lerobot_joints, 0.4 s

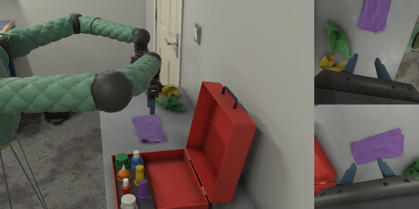R joints 103 30 -105 105 -82 80 73, 739 -23 132, 0 -1 -100, 0 100 -1, 62. L joints 92 56 -90 110 97 -83 -36, 738 255 152, 0 -17 -98, -100 0 0, 50. Torso joints 606. Base. Camera 532 -1376 831, 15 88 -45, 99 -17 1
{"right_j1.pos": 102.7, "right_j2.pos": 30.1, "right_j3.pos": -104.5, "right_j4.pos": 104.9, "right_j5.pos": -81.7, "right_j6.pos": 79.7, "right_j7.pos": 72.7, "right_grip.pos": 57, "left_j1.pos": 92.4, "left_j2.pos": 56.0, "left_j3.pos": -89.8, "left_j4.pos": 109.9, "left_j5.pos": 97.5, "left_j6.pos": -83.4, "left_j7.pos": -36.3, "left_grip.pos": 45, "t1.pos": 606.2, "forward.pos": 0.0, "left.pos": 0.0, "turn_left.pos": 0.0}

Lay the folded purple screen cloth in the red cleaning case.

{"right_j1.pos": 102.1, "right_j2.pos": 29.7, "right_j3.pos": -104.5, "right_j4.pos": 104.7, "right_j5.pos": -82.0, "right_j6.pos": 79.1, "right_j7.pos": 72.9, "right_grip.pos": 59, "left_j1.pos": 92.4, "left_j2.pos": 56.0, "left_j3.pos": -89.8, "left_j4.pos": 109.9, "left_j5.pos": 97.5, "left_j6.pos": -83.4, "left_j7.pos": -36.3, "left_grip.pos": 45, "t1.pos": 606.1, "forward.pos": 0.1, "left.pos": 0.0, "turn_left.pos": 0.0}
